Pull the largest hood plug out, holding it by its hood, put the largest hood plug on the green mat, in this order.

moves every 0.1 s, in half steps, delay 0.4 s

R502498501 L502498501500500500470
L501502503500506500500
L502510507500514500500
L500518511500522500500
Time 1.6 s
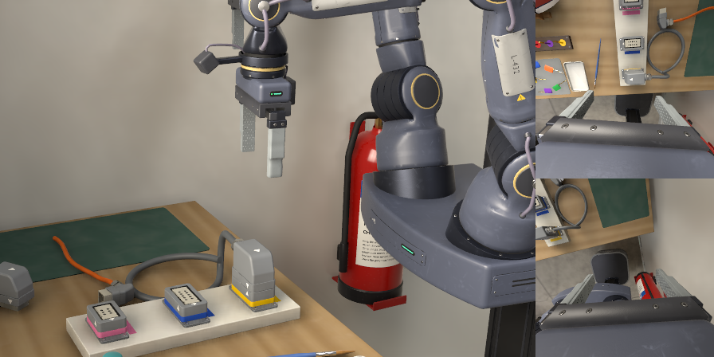C519 R493583655500600500467500594110e556526702 L500603558500600500467500594110e577530556

L500524515500530500500
L500528517500536500500
L500530517499538502500
L500532515500538500500
L499530513500538500500
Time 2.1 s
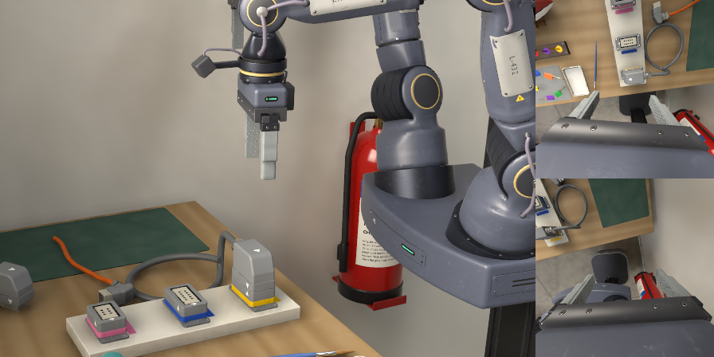C519 R493583655500600500467500594110e556526701 L500606560500600500479500598083e576531556

L499532513500538500500
L500532511500538500500
L500534511500538500500
L501534509500538500500
L502534507499538502500
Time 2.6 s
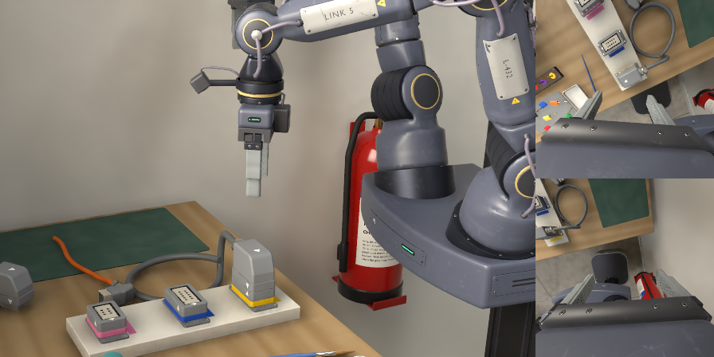C519 R493583655500600500467500594110e556526702 L499615564500600500515500599080e573532555

L502532507501536503500
L502532507502536501500
L502534505500538500500
L501534503500538500500
L501534503500538500500
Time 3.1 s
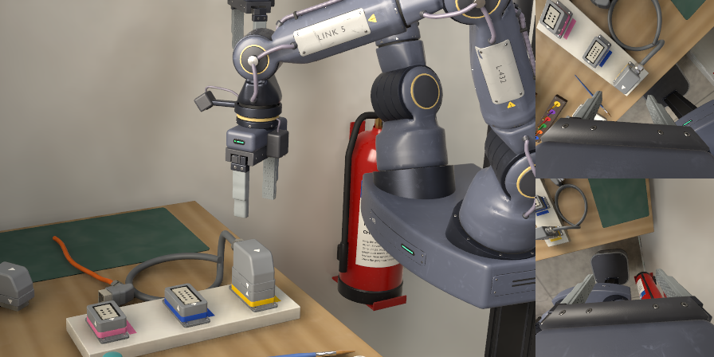C519 R493583655500600500467500594110e556526702 L499624566500600500549500587080e570534553

L502534501500538500500
L502534501500538500500
L502544501499532502500
L502556501499520502500
L502556501500512500500
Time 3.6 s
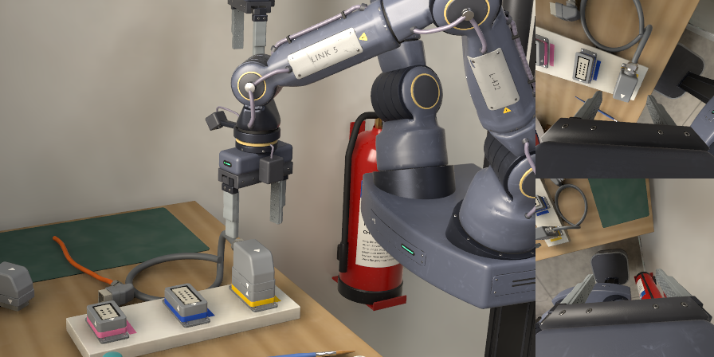C519 R493583655500600500467500594110e556526702 L498634567500600500576500565080e566538551

L502544501
L503524499
L504510500
hold
hold
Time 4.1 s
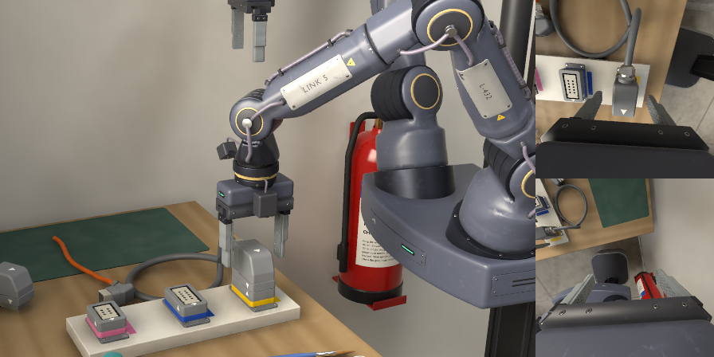C519 R493583655500600500467500594110e556526702 L498647568500600500589500546080e560543549

hold
L500498500
L500498500500500500460
L502498501500500500460
L502498501500500500460
hold
L502498501500500500460
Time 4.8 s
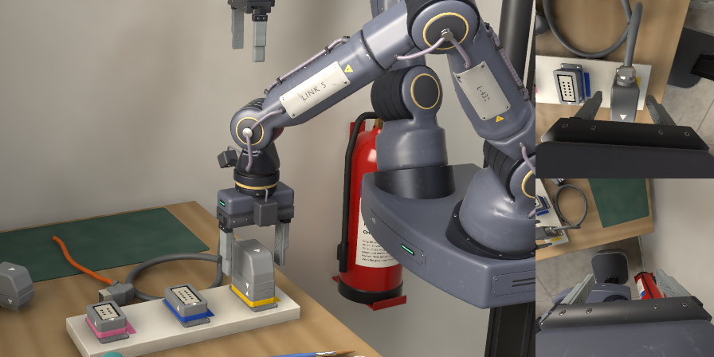C519 R493583655500600500467500594110e556526702 L498650567500600500589500546080e559544549

L502500501500500500460
L502500501500500500460
L504500501500500500490
L504498501500500500490
L504490501500500500490
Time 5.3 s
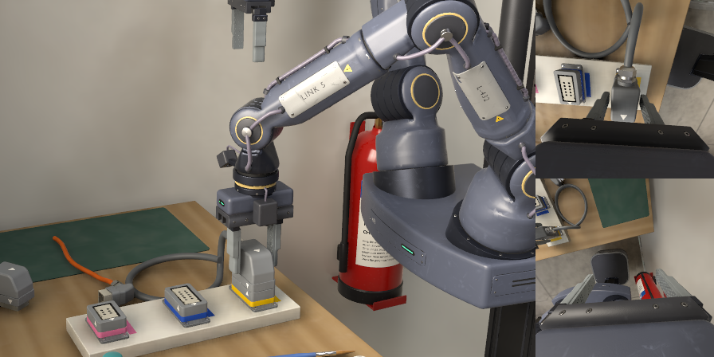C519 R493583655500600500467500594110e556526702 L498650568500600500589500546047e558544549

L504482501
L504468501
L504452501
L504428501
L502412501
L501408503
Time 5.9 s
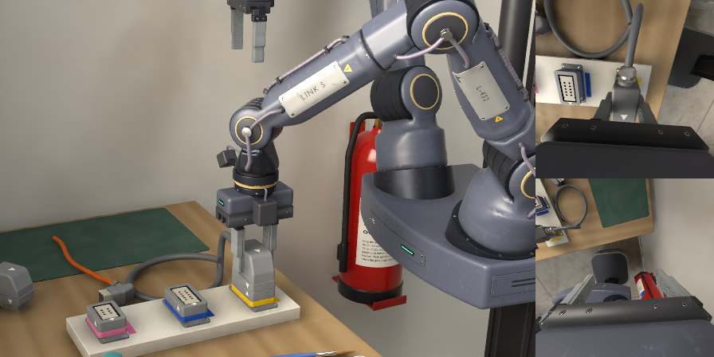C519 R493583655500600500467500594110e556526702 L498649567500600500589500546040e559544549

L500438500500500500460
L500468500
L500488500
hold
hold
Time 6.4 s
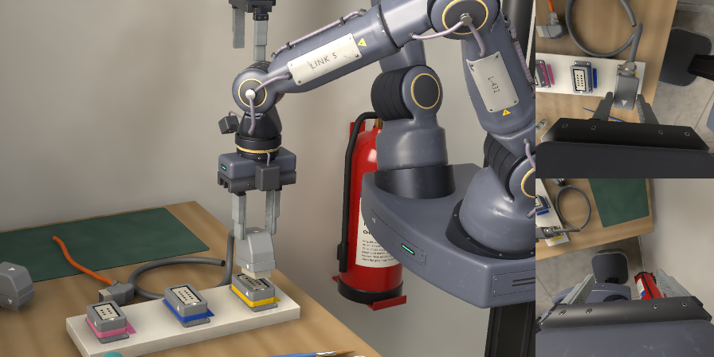C519 R493583655500600500467500594110e556526702 L499634568500600500589500546042e566538549

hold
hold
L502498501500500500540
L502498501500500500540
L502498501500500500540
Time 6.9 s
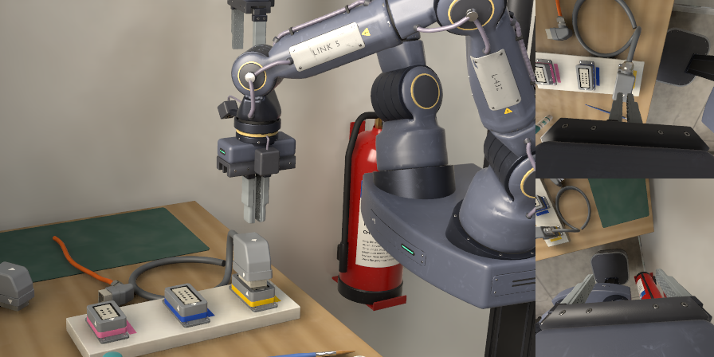C519 R493583655500600500467500594110e556526701 L498629568500600500589500546000e567537550

L502498501500500500540
L503498499500500500540
L503500499500500500540
L502500501500500500534
hold
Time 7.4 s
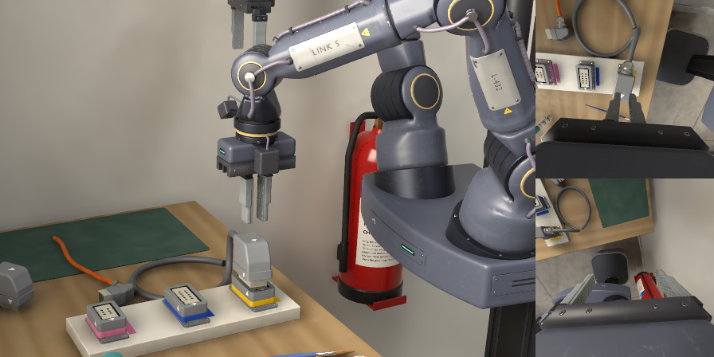C519 R493583655500600500467500594110e556526702 L498629568500600500589500546022e567537550

hold
hold
L500502500498502499500
L497510503494506498500
L496524505491512496500
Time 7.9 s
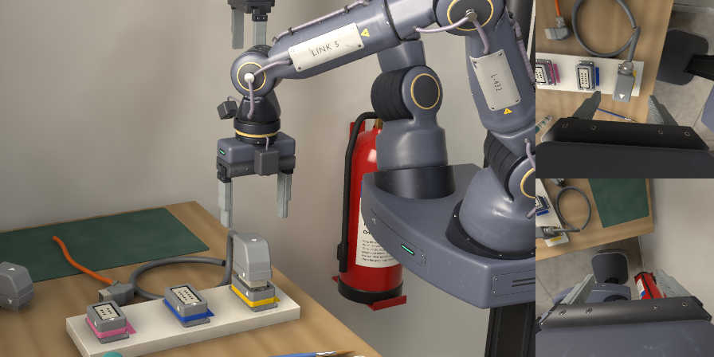C519 R493583655500600500467500594110e556526702 L498630568500600500589500546085e567538550

L499536502485518494500
L501544496486518492500
L505550493491510494500
L506546491494504498500
L505536493497502501500
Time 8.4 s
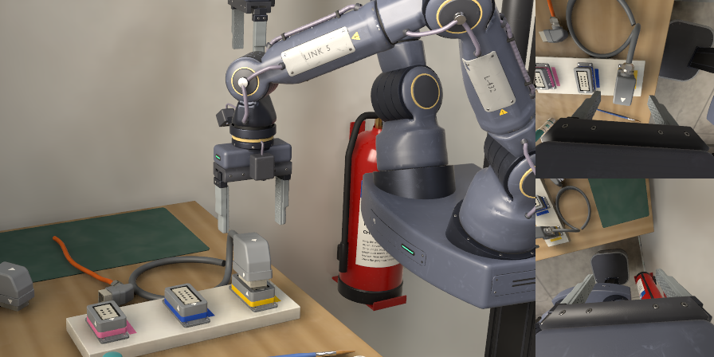C519 R493583655500600500467500594110e556526702 L497634568503600495591500540085e564539551

L503520497
L503508499
hold
hold
hold
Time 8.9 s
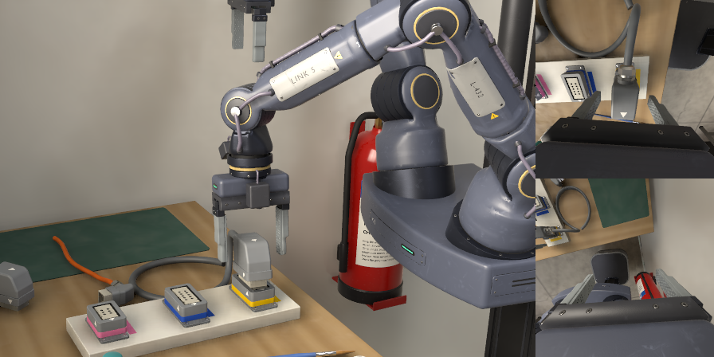C519 R493583655500600500467500594110e556526702 L498645567505599488594499533085e557543553

hold
hold
L503496499
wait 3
L502500501500500500460
L502500501500500500460
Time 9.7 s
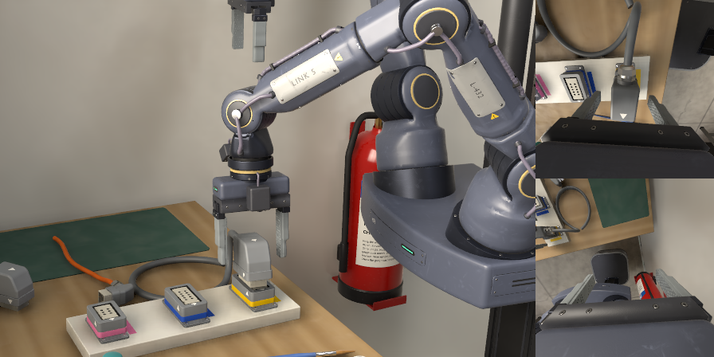C519 R493583655500600500467500594110e556526702 L498645566505599488594500534085e557543552

L502498501500500500460
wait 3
L503498499500500500460
L503500499500500500460
L502500501500500500460
L502498501500500500460
L502498501500500500460
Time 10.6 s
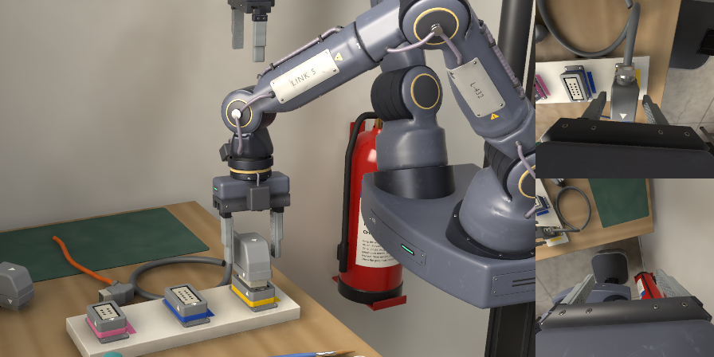C519 R493583655500600500467500594110e556526702 L498645567505599488594499534058e557543552

hold
L502494501
L502486501
L502478501502500501500
L502470501504500501500
L501456503507500503500
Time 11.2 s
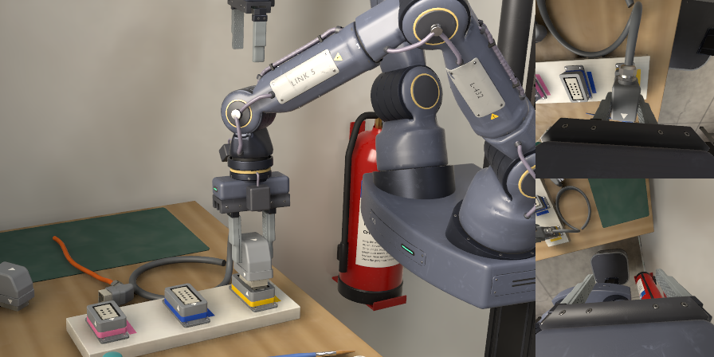C519 R493583655500600500467500594110e556526702 L498645566505599488594499534040e557543553

L501440503511500504500
L501432503514500508500
L501432503515500506500
L500446504511500504500
L501474503
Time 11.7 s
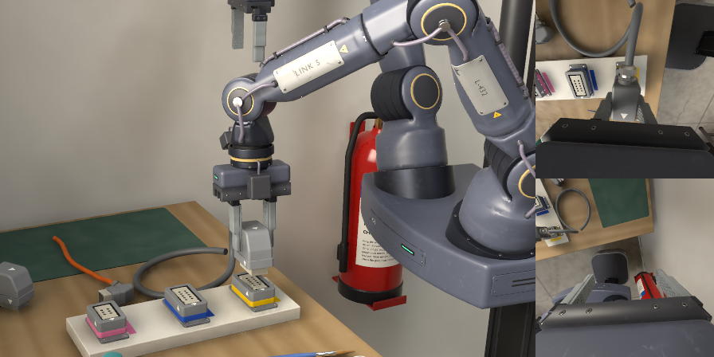C519 R493583655500600500467500594110e556526702 L498639567504599490594499534040e560541552

hold
hold
hold
L502496501501500503500
hold
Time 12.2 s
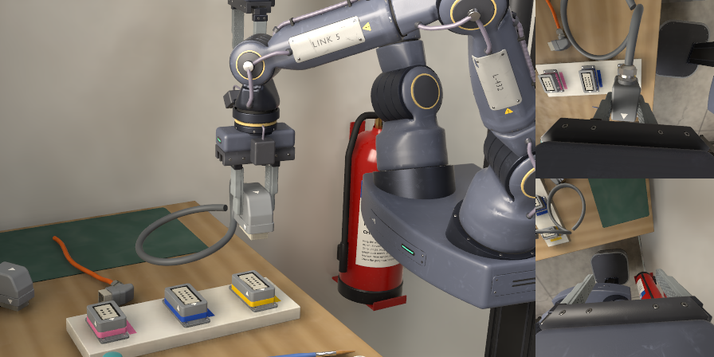C519 R493583655500600500467500594110e556526702 L498625567500600500594500534040e568537549

hold
hold
hold
hold
hold
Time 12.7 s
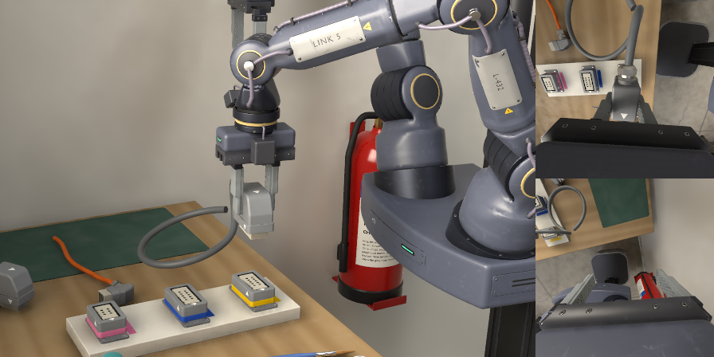C519 R493583655500600500467500594110e556526702 L498625567500600500594500534040e568537549

L494480510502496501500
L482464525504492501500
L463466550506484502500
L446476571507476505500
L435486584509470506500
L434494586509470506500
L434496586508470507500
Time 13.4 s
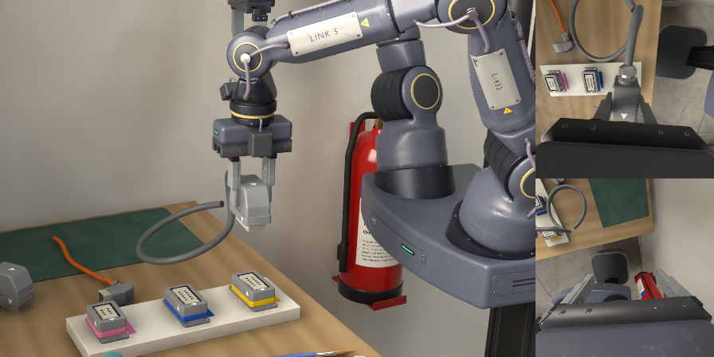C519 R493583655500600500467500594110e556526702 L496622570500600501593500536040e568537551

L432496585508470507500
L432496587508470507500
L432498587508470507500
L432498585507470509500
L433502583507470509500
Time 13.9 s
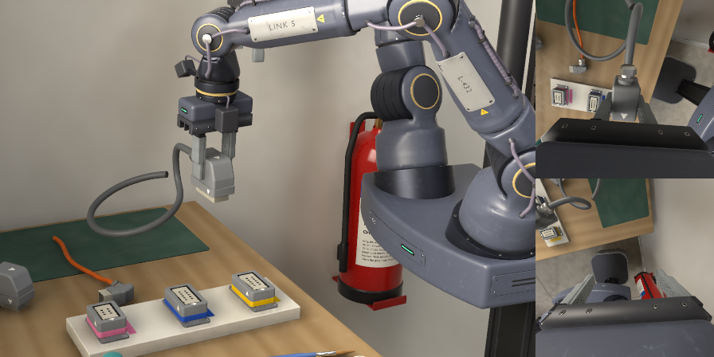C519 R493583655500600500467500594110e556526702 L479619591496600507581500559040e554542561

L434516580506470511500
L441536574505470510500
L459564550505470510500
L476588527505472510500
L489602506503480508500
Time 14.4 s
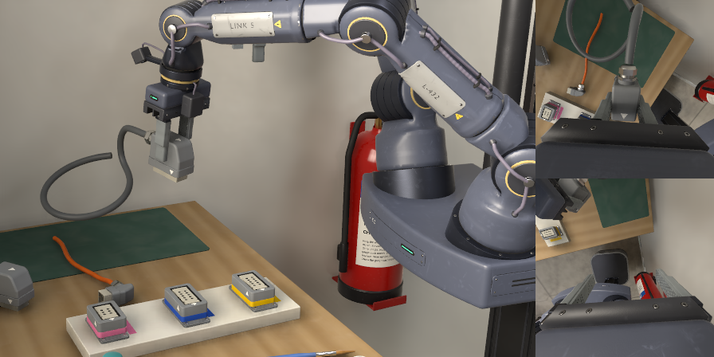C519 R493583655500600500467500594110e556526702 L460619615488599510561499579040e540552579

L498598499502492505500
L502586494
L504568495
L503546497
L501528496500498500500
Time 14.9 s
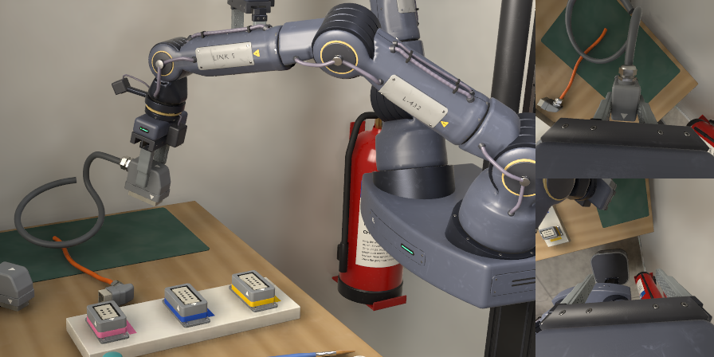C519 R493583655500600500467500594110e556526702 L450639627479597509539500592040e532564590

L502512494
L504504495
hold
hold
L503500497498498499540
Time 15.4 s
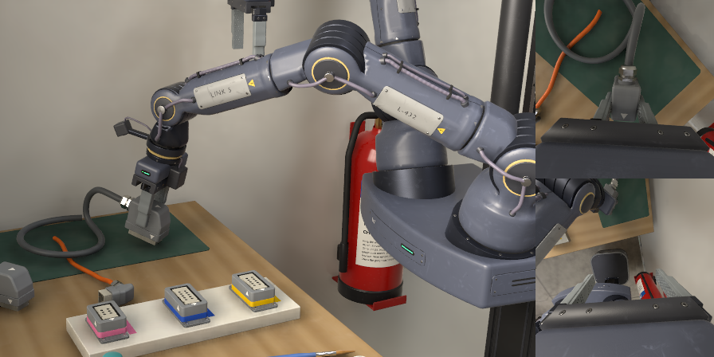C519 R493583655500600500467500594110e556526702 L450656627477597510539499592040e529570590

L503500497498498499540
L503500497498498499540
L503498497498498499540
L502496501500500500531
hold
hold
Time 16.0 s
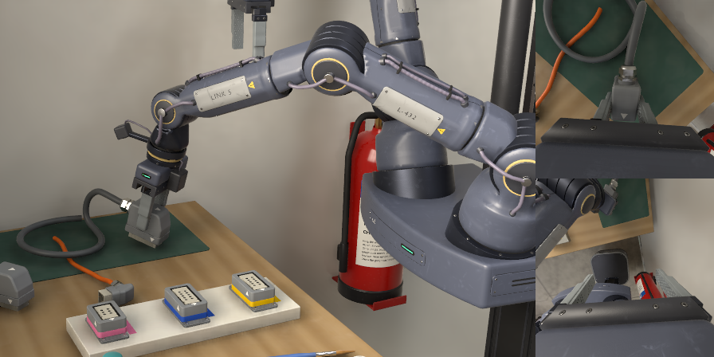C519 R493583655500600500467500594110e556526702 L450657627477597510538500592040e529570590

hold
L504496500
L507482498
L510464495
L513442494
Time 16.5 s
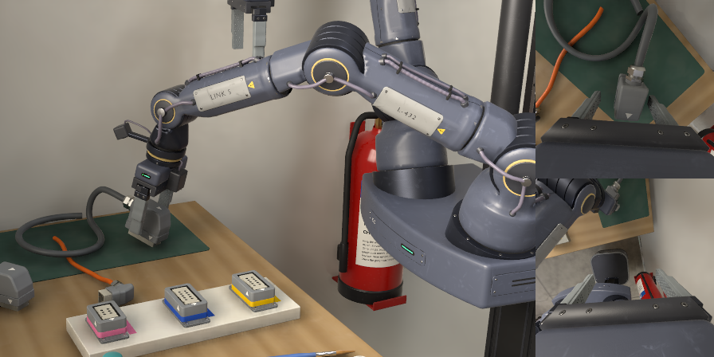C519 R493583655500600500467500594110e556526702 L450657627477597509538500593085e529570590

L516426493
L515416495
L510410495
L505414498
L503426499
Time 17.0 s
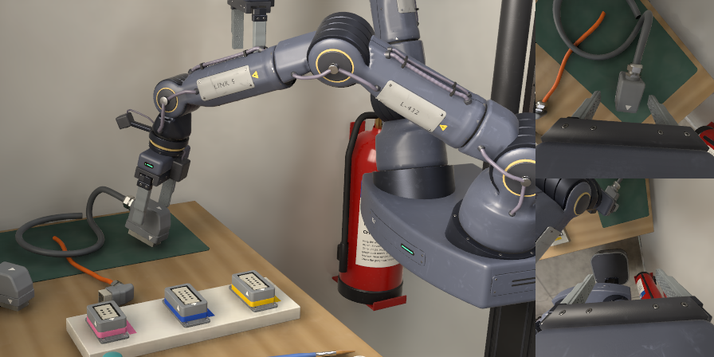C519 R493583655500600500467500594110e556526702 L451650626477597509538500593085e531565589

L503440499
L503460499
L503480499
hold
hold
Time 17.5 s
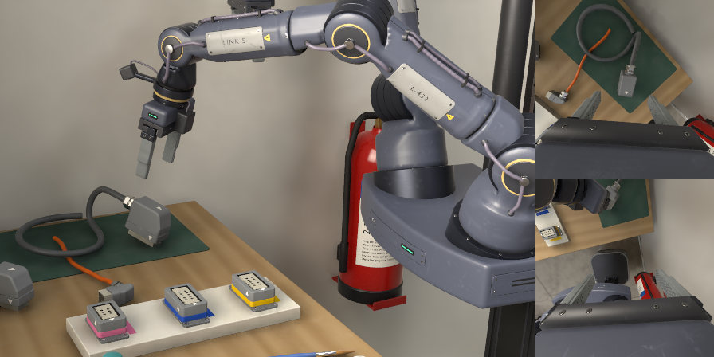C519 R493583655500600500467500594110e556526702 L453628625477597509538500593085e537556588

hold
hold
hold
L503498497
hold
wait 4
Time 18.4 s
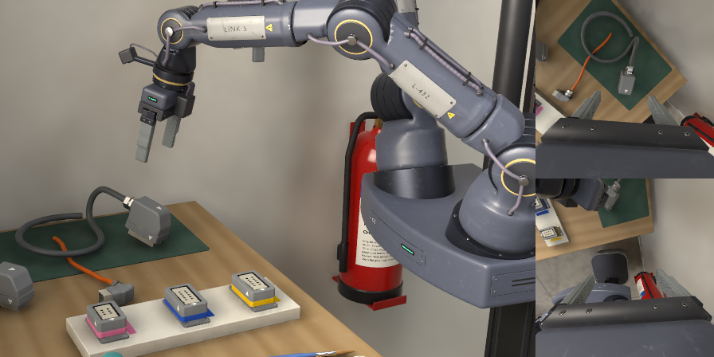C519 R493583655500600500467500594110e556526702 L453622625477597509538500593085e538555588

hold
hold
hold
hold
hold
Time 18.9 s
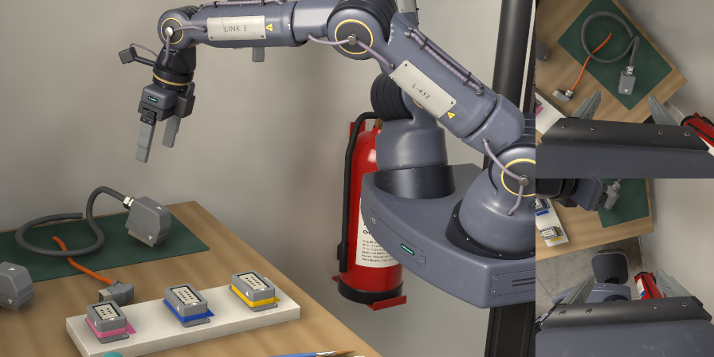C519 R493583655500600500467500594110e556526702 L453622625477597509538500593085e538555588

hold
hold
hold
hold
hold
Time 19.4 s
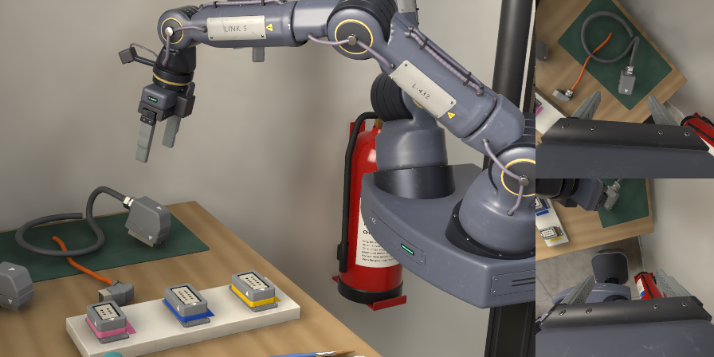C519 R493583655500600500467500594110e556526702 L453622625477597509538500593085e538555588

done
